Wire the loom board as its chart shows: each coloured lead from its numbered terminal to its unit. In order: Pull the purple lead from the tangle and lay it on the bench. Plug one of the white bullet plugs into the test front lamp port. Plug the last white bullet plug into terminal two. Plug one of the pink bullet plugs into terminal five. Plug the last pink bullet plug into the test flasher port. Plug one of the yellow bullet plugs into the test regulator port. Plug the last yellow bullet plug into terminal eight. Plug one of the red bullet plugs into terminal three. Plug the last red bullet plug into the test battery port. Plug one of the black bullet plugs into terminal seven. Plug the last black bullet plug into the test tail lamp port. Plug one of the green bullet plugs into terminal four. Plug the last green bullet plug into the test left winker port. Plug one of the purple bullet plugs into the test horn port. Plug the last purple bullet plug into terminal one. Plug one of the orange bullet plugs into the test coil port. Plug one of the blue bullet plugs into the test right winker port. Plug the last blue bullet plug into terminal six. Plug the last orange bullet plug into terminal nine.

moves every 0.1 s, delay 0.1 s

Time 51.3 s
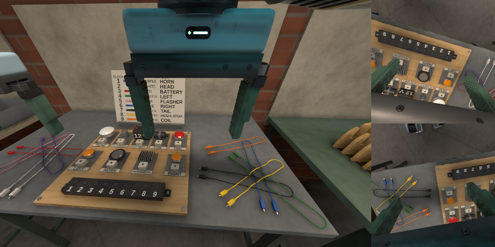C534 R502530283500600500400500499110e575498276 L423539295500600499400500500110e378492233 E500534

hold
R500497500e498504505 L500497500
R500491499e495509512 L500491499e503489497
R500483499e492507514 L500483499501500500500e504480494
R500477499501500500500e490501511 L500476499e505475494
R500474499e489495508 L500473499e506474495
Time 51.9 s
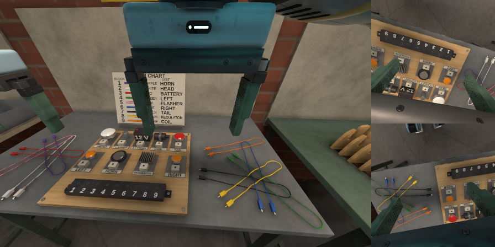C534 R502529284500600500400500499110e573505281 L423537296500600500400500500110e379492233 E500534

R500477499e492492505 L500476500e505476497
R500479500e494488501 L500478500e503477498
R500479500e497483499 L500479500e503477497
R500479500e499480497 L500480500e503476497
R500480500e500480496 L500481500e503476498
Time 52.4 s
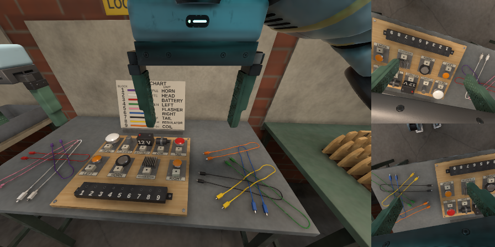C534 R502528287500600501400500499110e570511287 L423536299500600500400500500110e382491235 E500534

R500482501e500480496 L500483501e503476499
R500489502499500500500e502484497 L500489502e502478500
R500498502 L500497502499500500500
hold
L500502500
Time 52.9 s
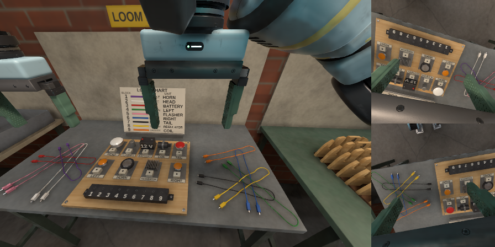C534 R502533292500600500400500499110e570513290 L423541304500600499400500500110e383490239 E500534

hold
hold
hold
B500502500
B501506499
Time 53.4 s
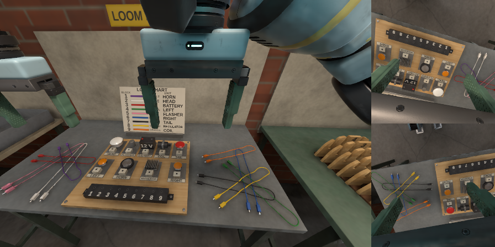C534 R502532292500600500400500499110e570513289 L423541304500600499400500500110e383490239 E500534

B502511499
B503515498
B503519498
B503523497
B504527497
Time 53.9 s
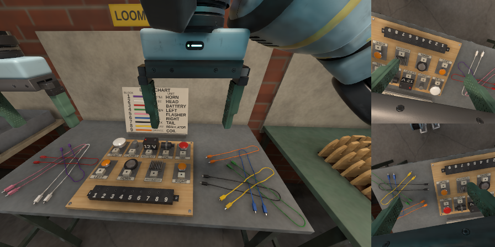C534 R502532292500600500400500499110e571513289 L423541304500600499400500500110e384490239 E500534

B505530496
B505532496
B506534496
B506536496
B506537495
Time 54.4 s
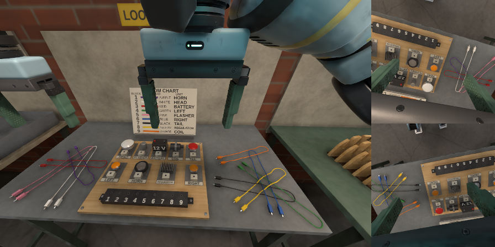C534 R502532292500600500400500499110e572513289 L423541304500600499400500500110e385490239 E500534

L499500500 B506538495
B506539495
B506538496
B506537496
B506535496
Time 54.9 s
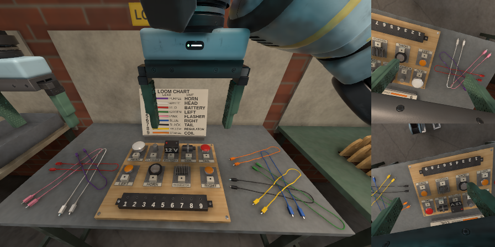C534 R502532292500600500400500499110e573513289 L423541304500600499400500500110e385490239 E500534

B505534495
B505532496
R500500500 B505529497
B504525497
B503521497
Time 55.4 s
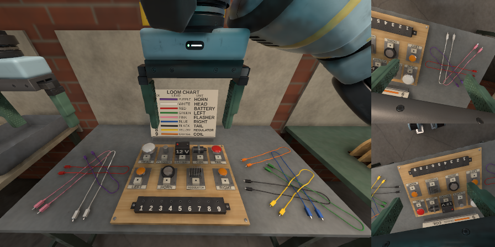C534 R502532292500600500400500499110e572513289 L423541304500600499400500500110e385490239 E500534

B503518498
B502514498
B502509499
B501505499
hold
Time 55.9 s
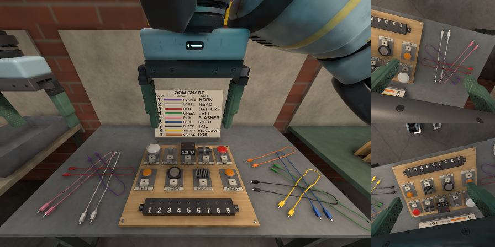C534 R502532292500600500400500499110e571513289 L423541304501600499400501500110e384490239 E500534

hold
hold
hold
hold
E500507
E500524
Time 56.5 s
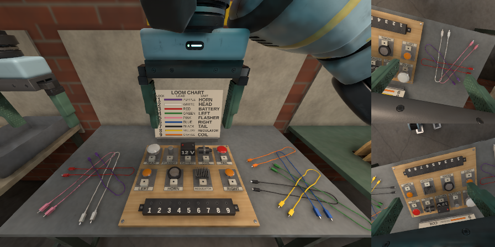C534 R502532292500600500400500499110e571513289 L423541304500600499400500500110e383490239 E500534

E500541
E500544
hold
hold
hold
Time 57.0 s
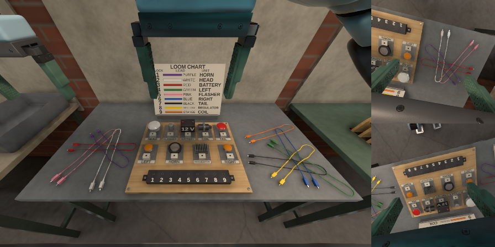C544 R502528293500600500400500499110e570509291 L423537305500600499400500500110e383486240 E500544

hold
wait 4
L499500500
L496499499500499500500
L492498499501498500500
L489497499501497500500
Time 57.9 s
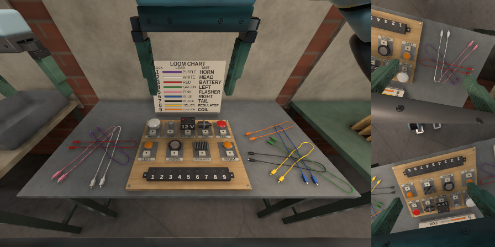C544 R502528293500600500400500499110e570509291 L422536305500600499400500499110e383486240 E500545

L486497498501496500500e496500490
L483497497501495500500e496499487
L479497495502494500500e494501485
L476496494502493500500e492503484
L474496493502492499500e491504483
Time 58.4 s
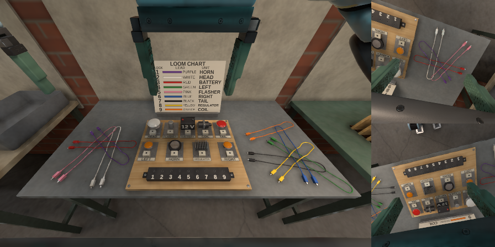C544 R502528293500600500400500499110e570509291 L413535304501600502400501490110e380487235 E500545

L472497492502492499500e491505481
L470499490501491499500e490507480
L468500489501491498500e489509480
L467501487501491498500e488511478
L467503486501490497500e488512478
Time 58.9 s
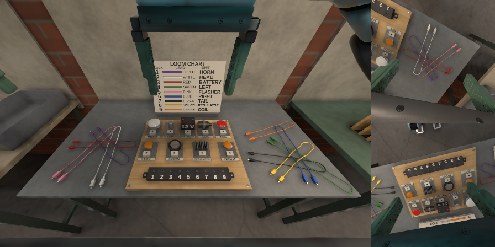C544 R502528293500600500400500499110e570509291 L397534299503600505403505474110e374490224 E500545

L468505485501490497500e488514478
L468508484501491496500e487517478
L469511483500491495500e487519479
L471514484500491495500e488521481
L473517484499492494500e488523483
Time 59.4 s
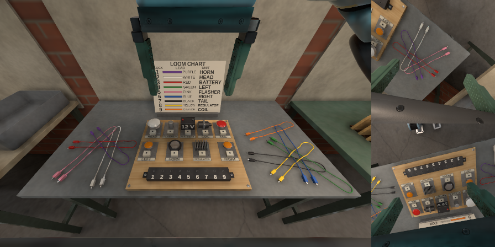C544 R502528293500600500400500499110e571509291 L380538290511599508410513458110e367499213 E500545

L476520485499493494500e488525485
L479522486499493494500e488526487
L483525488498494493500e488528490
L486526490498496493500e489528493
L490528493497497493500e490529496
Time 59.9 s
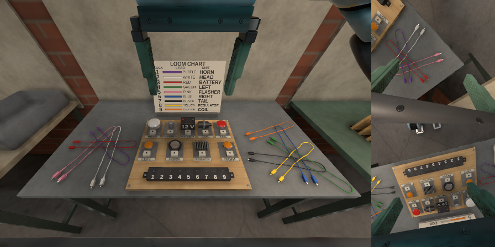C544 R502528293500600500400500499110e570509291 L369550283522597508418523447110e360513205 E500545

L494529495497498493500e491529500
L498529498497500493500e491529503
L502528500497501494500e492528506
L505527502496502495500e493527509
L507526504496503495500e494526513
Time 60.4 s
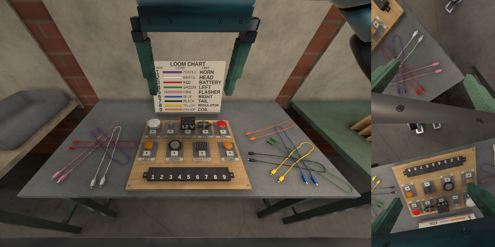C544 R502528293500600500400500499110e571508291 L368566282534594503422530445110e356529205 E500545

L509524507496503496500e495523515
L511522508496504497500e496520517
L512519509496505498500e497517518
L513517510496506499500e498514519
L513515510497506500500e498510519
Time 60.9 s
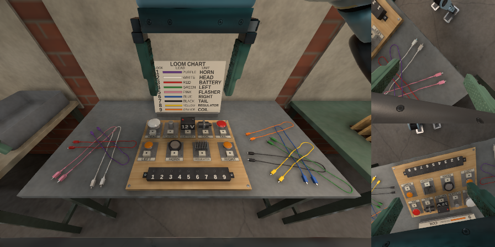C544 R502528293500600500400500499110e571509291 L374577286539592493419531449110e353541213 E500545

L513513510497506501500e499507520
L513510510497506501500e500505520
L512508510497506502500
L510506510497505504500
L509504509497505504500e501501520
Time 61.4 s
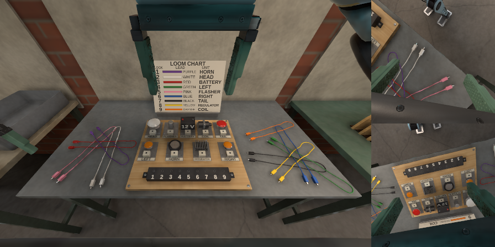C544 R502528293500600500400500499110e570508291 L380582291535592483413525457110e353544223 E500545

L507503508497505504500e502499518
L506501508498505505500
Re500500499 L505501507498505506500e502491514
Re500500499 L504499506498504505500e502488512
L502497506498504506500e502487512
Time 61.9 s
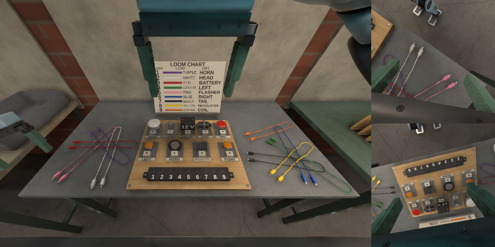C544 R502529294500600500400500499110e571509291 L384584296526594477408516464110e354545232 E500545

L501495505498504507500e502488512
Re500498499 L501495505499503506500e503489509
L500499503499502505500e503493507
Re498504502 L499497503499502504500
L499497502499501503500e503494505
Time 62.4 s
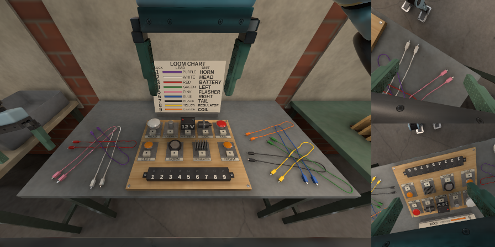C544 R502528293500600500400500499110e571508291 L384582298514595473405505469110e356539238 E500545

L499498502499501503500e503493504
L499497502500501503500e501495502
Le501498502
L500498500500500501500
hold
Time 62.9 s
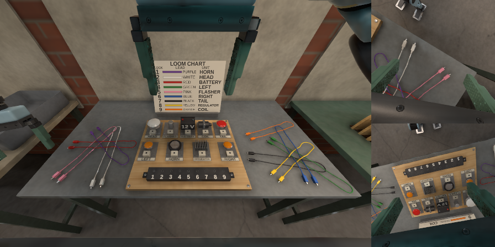C544 R502528293500600500400500499110e570509291 L383581298509596472405501470110e357536239 E500545

hold
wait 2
R499500499499500501500
R498501498
R497502496498500502500e503499499
R496503494496500504500e505499499
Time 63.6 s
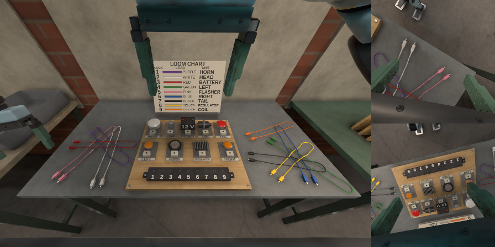C544 R501528293499600499400499499110e570509291 L383580298509596472405500470110e357536240 E500545

R495503492495500505500e506499499 L500500500
R494504490494500505500e505501500
R492504489493500506500e506502500
R491504487491500508500e509501499
R490503485490501509500e510501499
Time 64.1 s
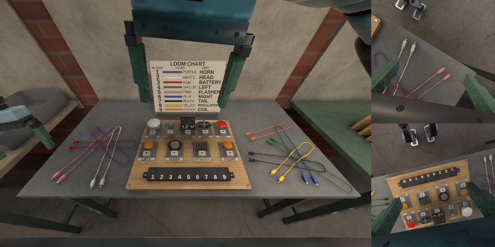C544 R498530288490599489400490500110e573509291 L383581298509596472405500470110e357536240 E500545

R490502483489502509500e510501499
R489501482487503509500e510502499
R488498481486503510500e511503499
R487496480485504511500e513502498
R487493480483506512500e513502498
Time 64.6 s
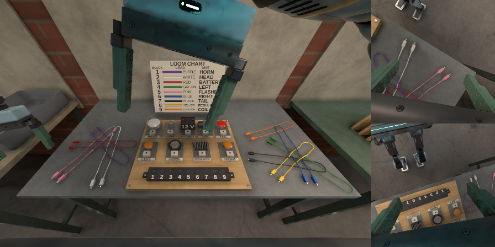C544 R493531279473591469404474508110e579510290 L383581298509595472405500470110e357536240 E500545

R487491481482508512500e515504498
R486489483481509512500e516503497
R485485485479510513500e516504497
R485482488477512513500e517504496
R486480493476514512500e516504496
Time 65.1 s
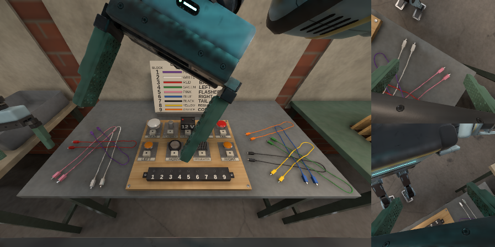C544 R485525269449568448414460533110e586511289 L383581298509596472405500470110e357536240 E500545

R487477499475516511500e518504495
R488477506475518511500e518505495
R488477514473520510500e519507495
R490479521472522509500e518506494
R493482529472523508500e519506493
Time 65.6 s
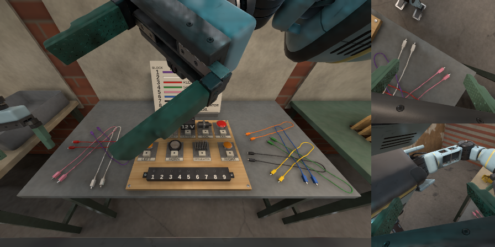C544 R478513270421529446439470573110e595513286 L383581298509596472405500470110e357536240 E500545

R497486537471525507500e520506492
R501493544470527505500e519507492
R506501551469528503500e520507491
R512506559467530502500e519506490
R521507567465532502500e518505489
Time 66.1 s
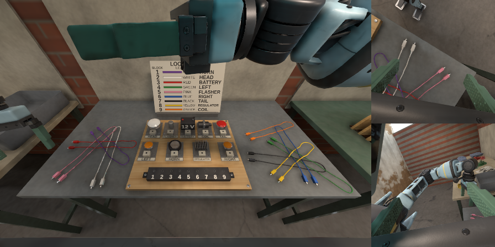C544 R477508291402499482482515597110e606516282 L383581298509596472405500470110e357536240 E500545

R532509575461535504500
R543512576459535506500
R552519574458536507500e519505486
R560526567459536508500e518506486
R566535557459536509500
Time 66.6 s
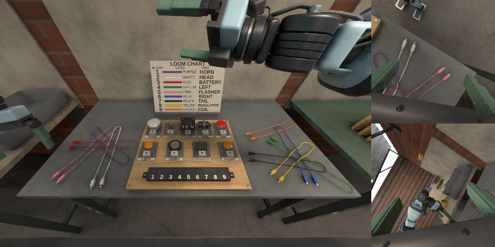C544 R496514329411502545530577557110e616519275 L383580298509596472405500470110e357536239 E500545

R570538545461535510500
R573545533461535510500
R572548521463535510500
R571550509464535509500e515504484
R569549498465534509500e513502484
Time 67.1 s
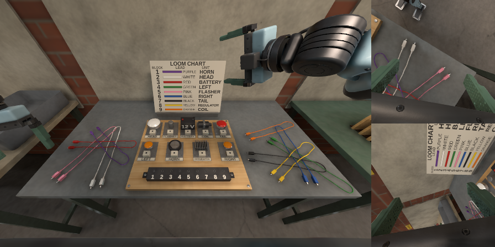C544 R533537351450538578522593469110e625523267 L383580298509596472405500470110e357536239 E500545

R570547490465536510500e513504484
R571545485466539512500e512506485
R570539481469541513500e512506484
R566533478472542513500
R560528474475541512500
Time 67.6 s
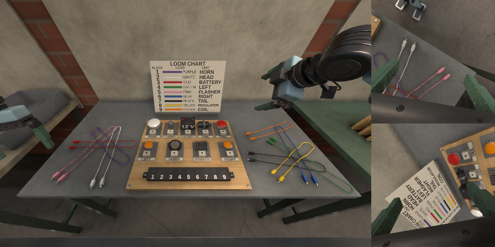C544 R570562345487578561465554424110e632526258 L383580298509596472405500470110e357536239 E500545

R554525471476540510500
R548521468478537509500
R541518466479535507500
R535515466480532506500e506504488
R530512467481530505500e505502489
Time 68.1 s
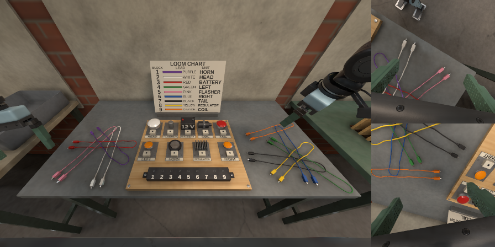C544 R598575329502597525412513454110e638531250 L383581298509596472405500470110e357536240 E500545

R526509468483528504500
R521506470484524503500
R519505472485521502500
R516503474486519501500
R513502477488517501500
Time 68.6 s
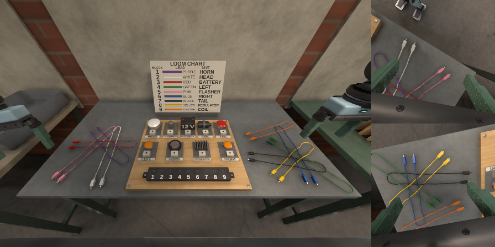C544 R611580311498600493400498499110e640533244 L383580298509596472405500470110e357536239 E500545

R510501479489514501500
R508501483491512501500
R506501487493509500500
R505500489494507500500
R503500492496505500500
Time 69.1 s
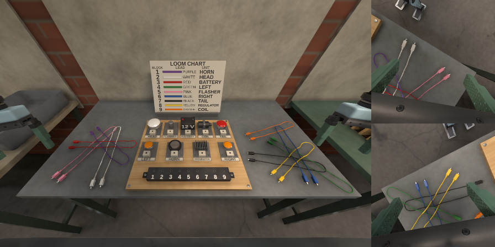C544 R616580301493597476403499525110e642536241 L383580298509596472405500470110e357536239 E500545

R502500496498503500500
hold
hold
R500500500
hold
L500500501500501500460
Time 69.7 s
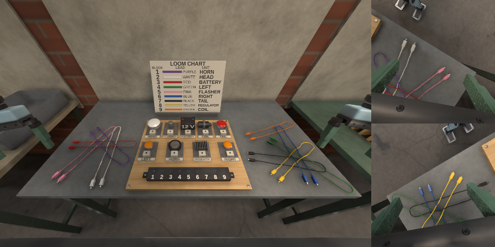C544 R617580299492596472404500529110e642536240 L383580298509596472405500470110e357536239 E500545

L499503505498504500460
L498507510495507499460
L497512517492513498460
L496515523490520498460
L495517526489524500469e523492546
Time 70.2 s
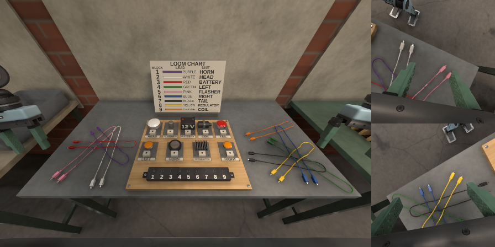C544 R617580299492596472404500529110e642536240 L382584304506592462401500485051e359534247 E500545

L494517527488526501500e527494547
R500500500 L493516526489527502500
L493516524491527502500
L493514524493528503500
L493514523494529503500
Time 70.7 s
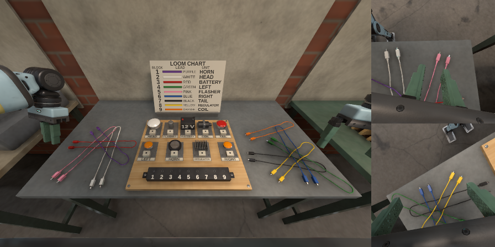C544 R617580299492596472404500529110e642536240 L379592317482583447405501532027e373533270 E500545

L493512522495529504500
L493511521496529504500e516500515
L493510521497529504500e512499510
L494509520498529503500e507499506
L495510519499529503500e503497502
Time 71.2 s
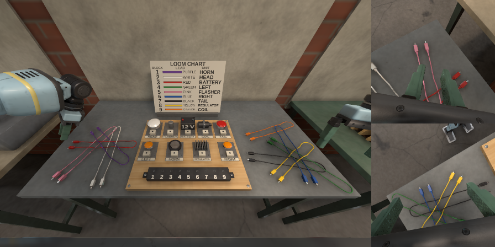C544 R617581299492596472404500529110e642536240 L376599330451577458435500576027e383535280 E500545

L496508519500529502500
L496507519500529502500
L496508518500529502500
L497509518500530502500e490505493
L498508519500529502500e487508489
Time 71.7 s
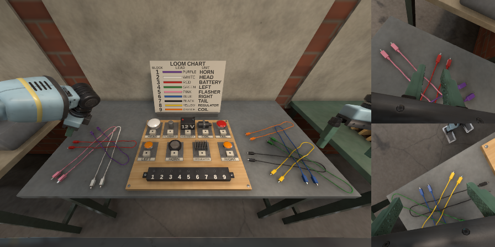C544 R617581299492596472404500529110e642536240 L373603339433574489484500599027e382534279 E500545

L498509519500529502500e486513489
L498509519501529502500
L499515518501529503500
L500517519502529503500
L500523518502527504500e487517486
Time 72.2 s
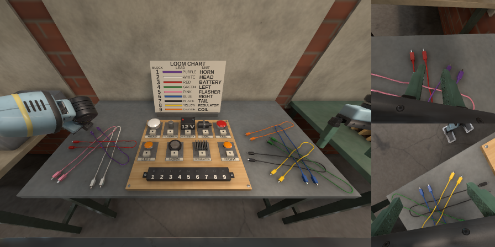C544 R617581299492596472404500529110e642536240 L373609350434571526537500593027e376539274 E500545

L500526515503525504500e489517488
L500523511503519503500e493512492
L500515508502513502500
L500509504501507501500
hold
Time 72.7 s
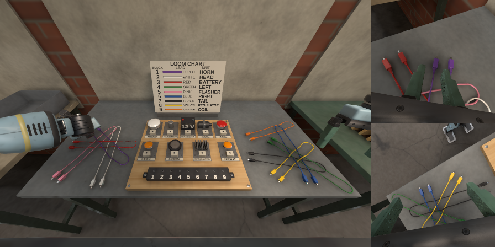C544 R617581299492596472404500529110e642536240 L373620356444566550567501574027e371545269 E500545

hold
hold
L494506507
L488513515501499501500
L485520519
L484523520501500501500
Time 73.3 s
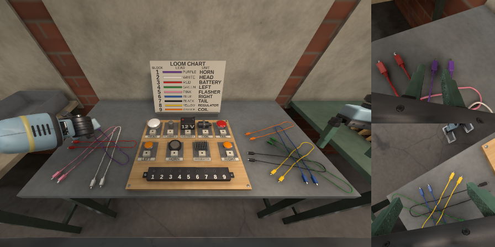C544 R617581299492596472404500529110e642536240 L371623359444565551568500574027e373548271 E500545

L488522514
L494520507
L498515502
L499511500
hold
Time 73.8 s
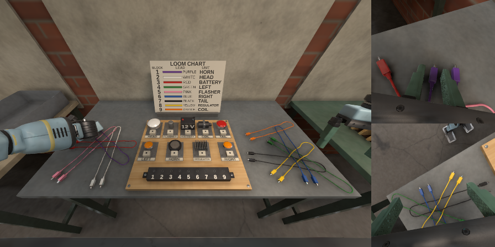C544 R617581299492596472404500529110e642536240 L366634366444565551568500574027e378555276 E500545

hold
L500503500500500500500
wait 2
L500500500
L500498500500500500472
hold
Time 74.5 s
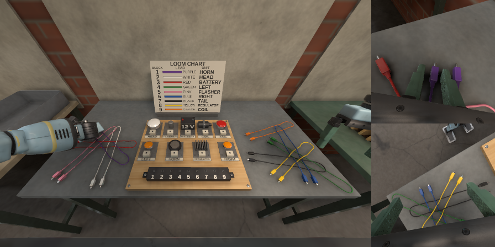C544 R617581299492596472404500529110e642536240 L366635366443564552567500574027e378555276 E500545

L501498500
hold
hold
hold
L500490498499498498500
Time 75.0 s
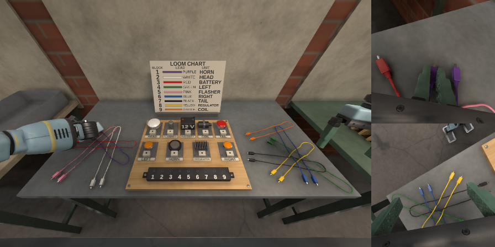C544 R617581299492596472404500529110e642536240 L366634366443564552567500574011e378555276 E500545

L501479497497495497500
L502463495496492495500e495476497
L503451492495489493500
L503441490494486491500
L504438488493484489500
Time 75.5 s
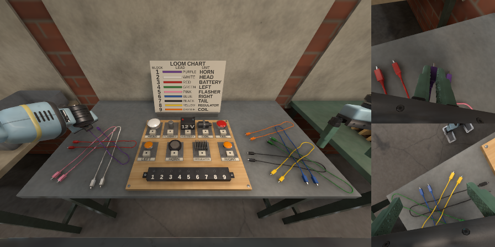C544 R617580299492596472404500529110e642536240 L367616363443572540557499582011e376546274 E500545

L505438487492481486500
L507438486493479484500e506472503
L509442486494478483500
L509444485495477483500
L509448485496477482500
